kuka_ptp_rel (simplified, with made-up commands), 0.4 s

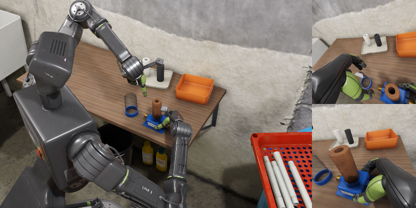R joints 35 30 -43 105 65 -54 38, 460 9 28, -25 68 -69, 93 37 2, 63, tips 16 4 126, 24 82 126, 7 82 125, -10 43 56, -22 42 51. L joints 129 15 -115 115 -84 96 -20, 420 95 184, 18 -6 -98, -38 -92 -1, 64, tips 15 -7 124, 23 -86 126, 7 -87 126, -10 -40 65, -21 -39 59. Torso joints 336. Base. Camera -158 -826 1063, 43 61 -67, 81 -58 -1

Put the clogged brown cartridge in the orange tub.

R: GRIP(48.3)
L: PTP_REL {A1 -2.99, A2 4.31, A3 0.14, A4 8.39, A5 -21.90, A6 -14.07, A7 -7.17}
L: GRIP(64.1)
